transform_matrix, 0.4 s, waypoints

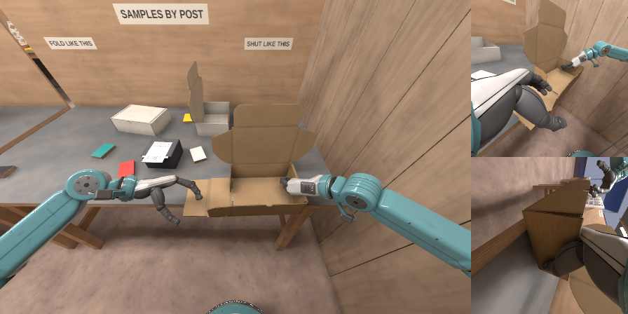R 524 -203 807, 74 -7 -67, 2 100 -8, 3, tips 11 37 123, 17 55 123, 3 55 124. L 395 133 872, -43 -66 -62, -84 54 0, 69, tips 15 -5 124, 21 -89 126, 4 -89 125. Base. Head 0 45. Camera 186 1 1274, 71 0 -71, 0 -100 0
right matrix: -0.675 0.023 0.737 0.524 -0.043 0.997 -0.071 -0.203 -0.736 -0.079 -0.672 0.807; gripper: 0.003; thumb: 0.011 0.037 0.123; index: 0.017 0.055 0.123; middle: 0.003 0.055 0.124
left matrix: -0.335 -0.839 -0.429 0.395 -0.517 0.544 -0.661 0.133 0.788 0.001 -0.616 0.872; gripper: 0.069; thumb: 0.015 -0.005 0.124; index: 0.021 -0.089 0.126; middle: 0.004 -0.089 0.125
base: 0.000 0.000 0.000
head: -0.002 0.784

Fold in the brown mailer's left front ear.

right matrix: -0.649 0.027 0.761 0.525 -0.046 0.996 -0.075 -0.207 -0.760 -0.084 -0.645 0.795; gripper: 0.000; thumb: 0.019 0.068 0.109; index: 0.020 0.039 0.116; middle: 0.004 0.046 0.120
left matrix: -0.169 -0.925 -0.340 0.354 -0.421 0.380 -0.824 0.119 0.891 0.004 -0.453 0.828; gripper: 0.075; thumb: 0.015 -0.002 0.124; index: 0.021 -0.092 0.126; middle: 0.004 -0.092 0.125
